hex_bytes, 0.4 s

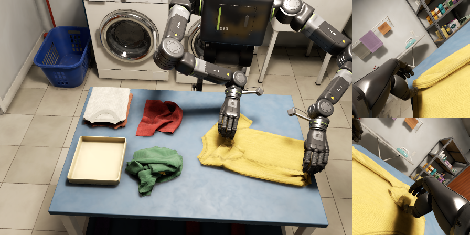R 231 981 838, -11 86 -50, -18 -51 -84, 35, tips 15 22 124, 21 72 125, 4 72 125, -13 72 122, -28 74 109. L 486 980 685, -15 86 -49, 25 52 82, 35, tips 15 -22 124, 21 -72 125, 4 -72 125, -12 -72 121, -28 -75 109. Base. Camera 1034, 1 73 69, 100 -2 0

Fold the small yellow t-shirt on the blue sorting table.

83471564198390F5D0A0E8008008008008008008008008008008008008008008008188E86626BF7FD7FBA12800800800800800800800800800800800800800800800800800800
